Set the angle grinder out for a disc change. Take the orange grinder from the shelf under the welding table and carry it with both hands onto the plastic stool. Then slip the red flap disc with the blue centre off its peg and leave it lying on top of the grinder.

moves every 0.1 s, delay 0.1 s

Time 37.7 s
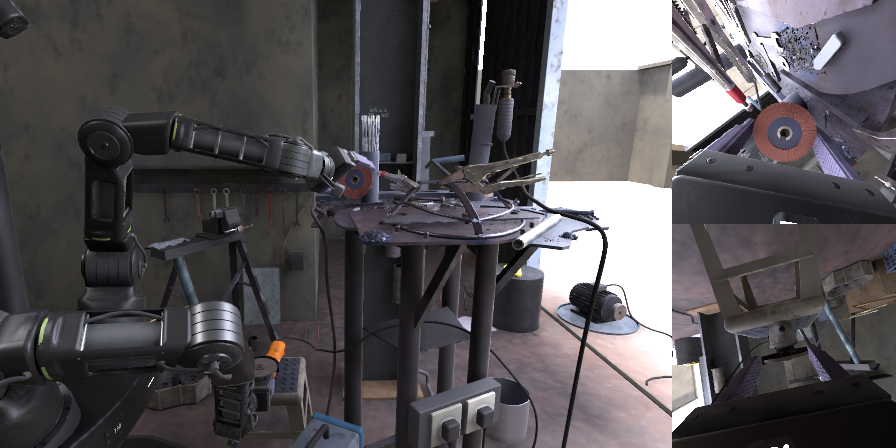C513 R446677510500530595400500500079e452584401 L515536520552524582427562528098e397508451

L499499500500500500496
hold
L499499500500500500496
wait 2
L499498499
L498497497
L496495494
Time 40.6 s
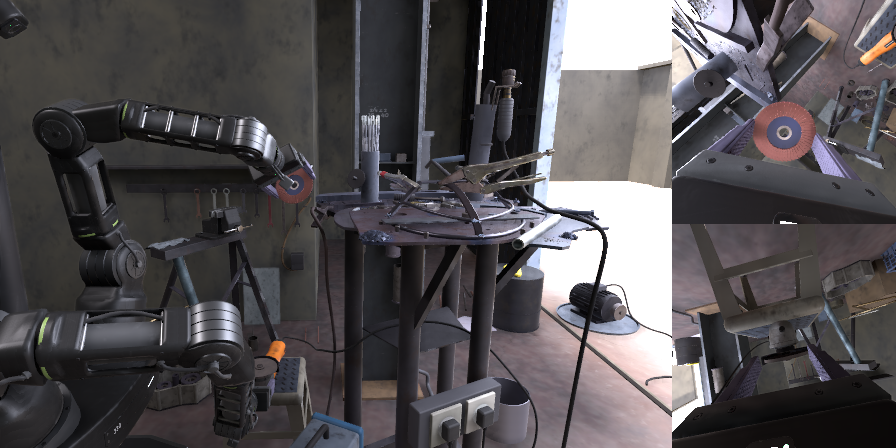C513 R446677510500530595400500500079e452584401 L473542519521546586410543499094e375504454

L483559507487497513500e516499505
L491560505487499510500
L496560504487500509500
L497561504486500508500
L497560504485501506500e522498528
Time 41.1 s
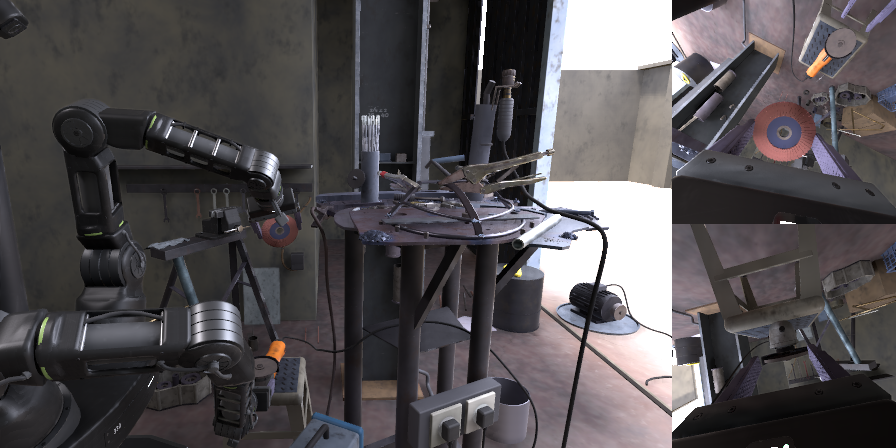C513 R446677510500530595400500500079e452584401 L464575523502568573402517486094e384503458

L496560505484502505500e521499532
L496559508483503504500e522501534
L496558510483503503500e522503535
L495557510482503501500
L492557510481504500500
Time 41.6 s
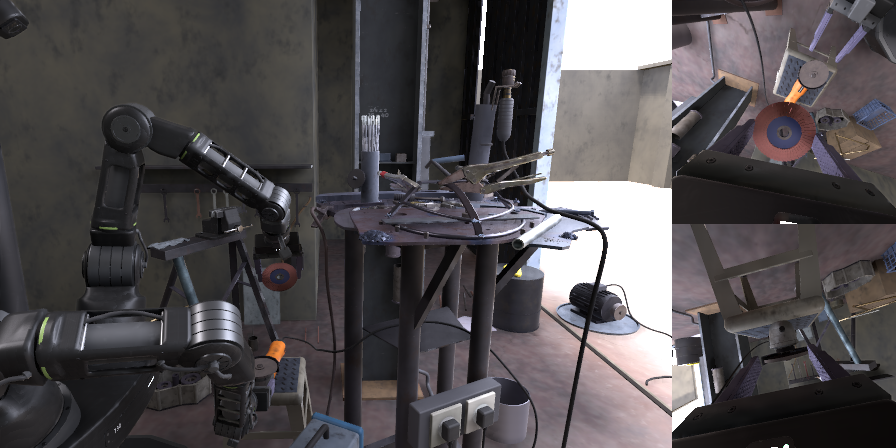C513 R446677510500530595400500500079e452584401 L463609528495586550401502486094e397504474

L486556507480505500500
L481554503480505500500
L477552500481505499500
L475550497483504498500
L478549498486503497500
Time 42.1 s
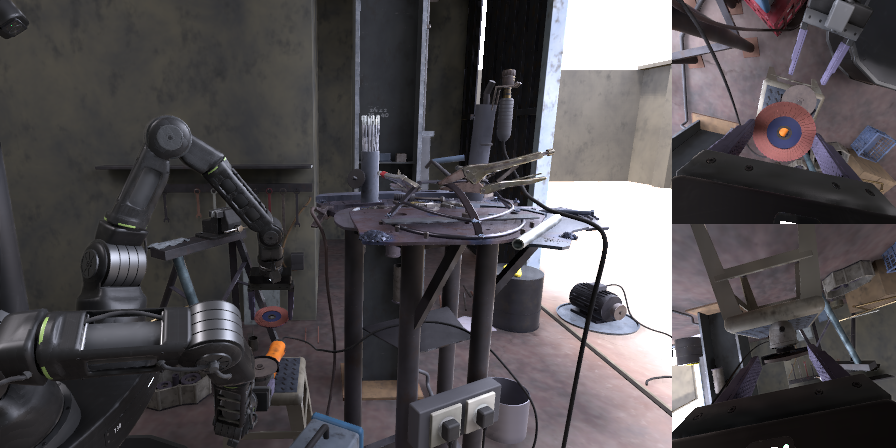C513 R446677510500530595400500500079e452584401 L454640531496599516400497495094e408510493

L483548500490502496500
L490542500
L496533500
L499523500500500500500
L499517500
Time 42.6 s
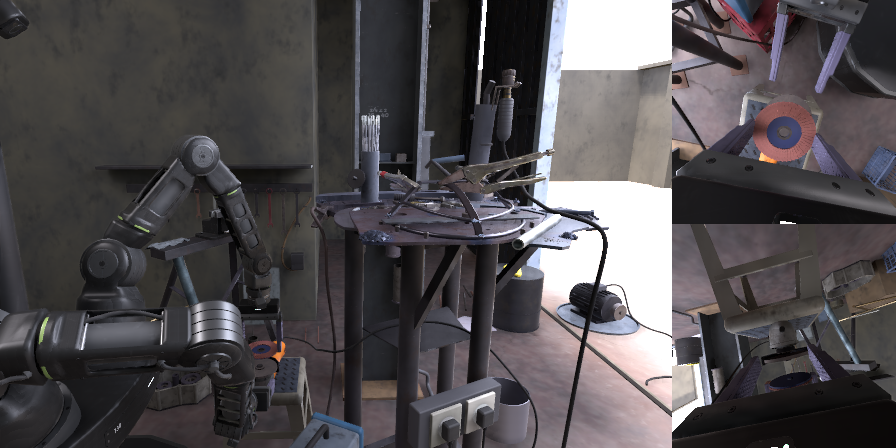C513 R446677510500530595400500500079e452584401 L447666530500600501400500498094e420522507

L499513499
L498512499
L499507499
hold
hold
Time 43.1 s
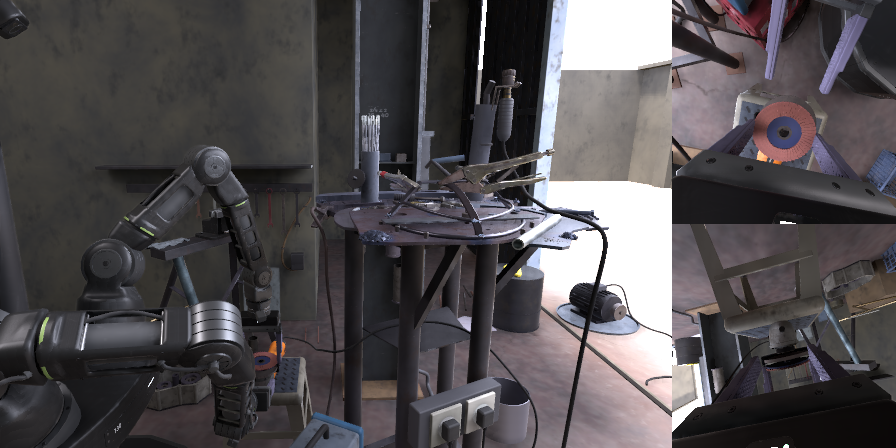C513 R446677510500530595400500500079e452584401 L447673530500600500400500498094e423526509

hold
hold
L500499500
hold
L500499500
hold
hold
L500499500500500500516
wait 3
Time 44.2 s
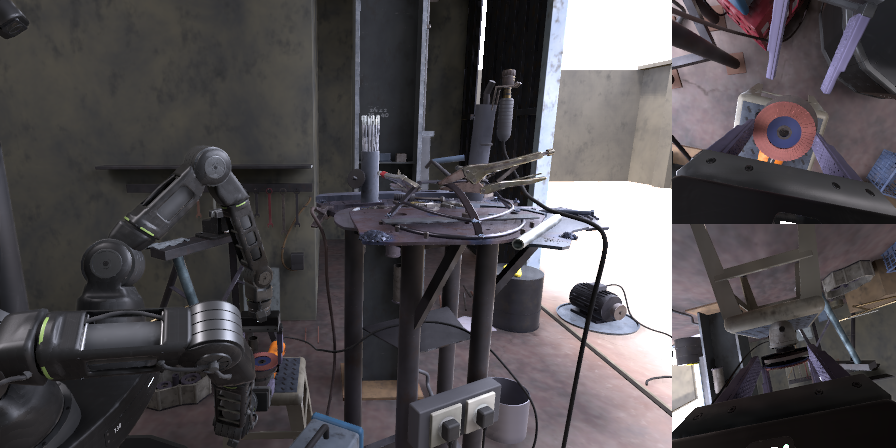C513 R446677510500530595400500500079e452584401 L447673530500600500400500498100e423526509

hold
hold
L499498499
R500498497 L499493499
R500497494 L500487499
R500497491 L500479499
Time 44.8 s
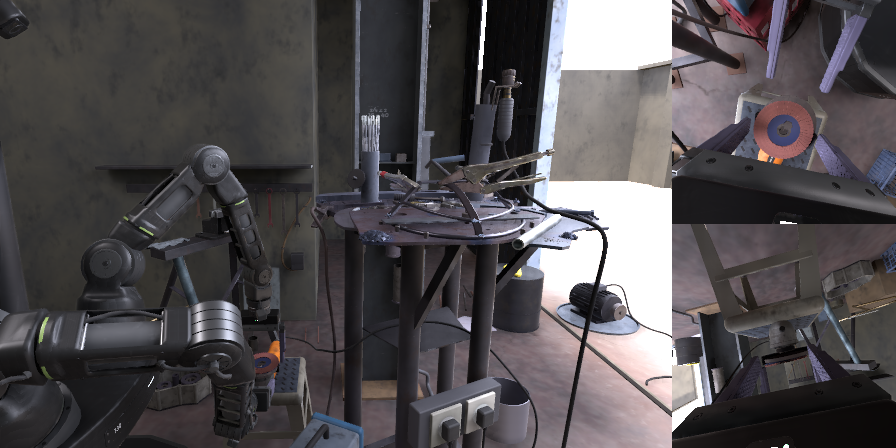C513 R447676509500530595400500500079e453584400 L447670530500600500400500498110e421524508

R499496488 L499471500
R499494486 L499464500
R500494485 L499460500
R500495485 L499462499
R500495487 L499466499
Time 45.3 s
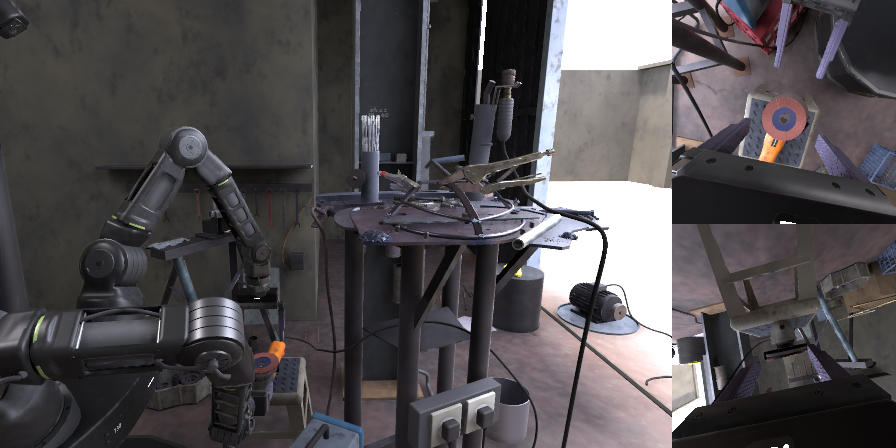C513 R447674503500530595400500500079e454581397 L447653530501600500400501498110e411515504

R499496490 L499474500
R500497493 L500482500
R500498496 L500490499
L499496499
hold
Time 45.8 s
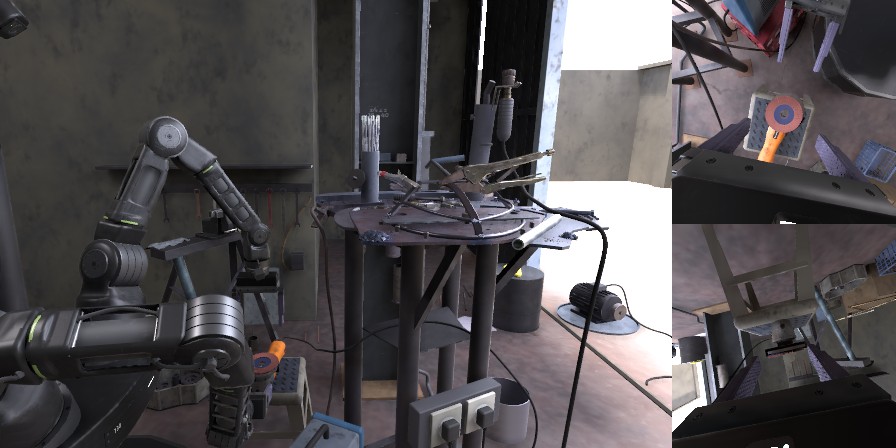C513 R446673498500530595400500500079e455579393 L447643530500600500400500498110e400510502

hold
hold
hold
hold
hold
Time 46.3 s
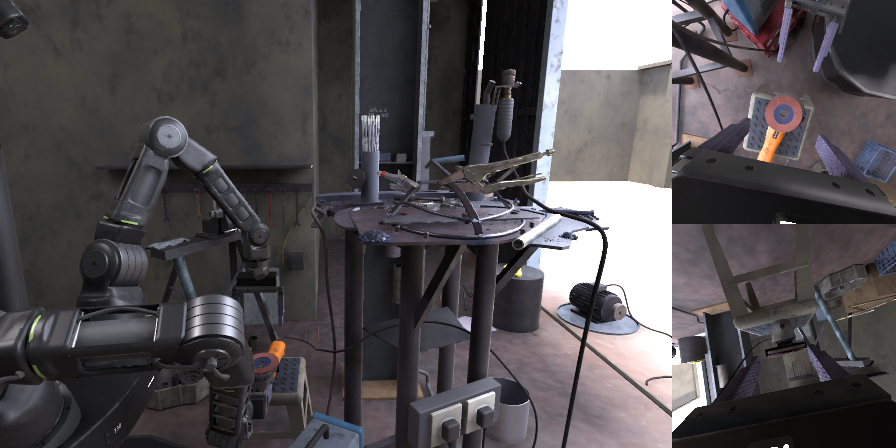C513 R446673499500530595400500500079e455579393 L447643530500600500400500498110e400510502

hold
hold
hold
hold
hold
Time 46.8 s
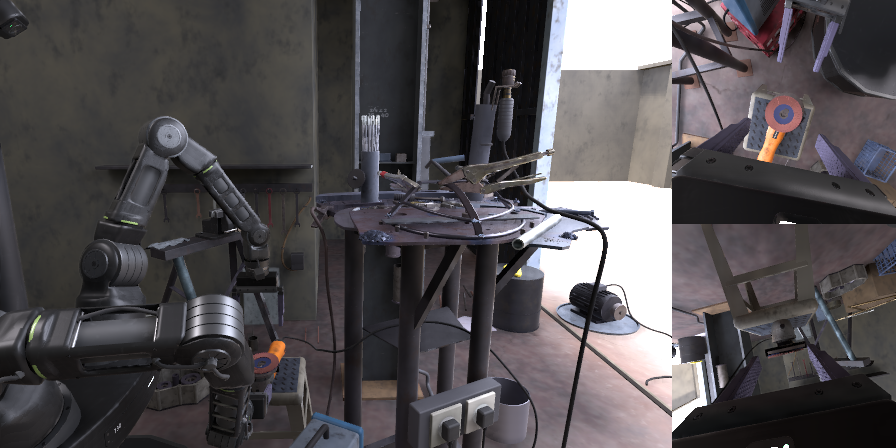C513 R446673499500530595400500500079e455579393 L447643530500600500400500498110e400510502

done
